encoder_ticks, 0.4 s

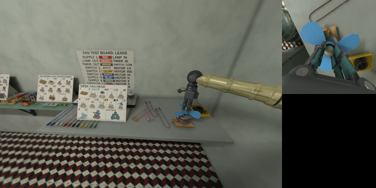R joints 117 58 73 104 105 92 -11, 719 -332 155, 1 0 -100, 82 -57 1, 26. Torso joints 482. Base. Camera 141 1 560, 89 1 -45, 1 -100 0
3376,2702,2875,3229,3238,3093,1928,26,482,0,0,2048

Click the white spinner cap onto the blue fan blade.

3381,2701,2875,3228,3244,3099,1928,0,482,0,0,2048
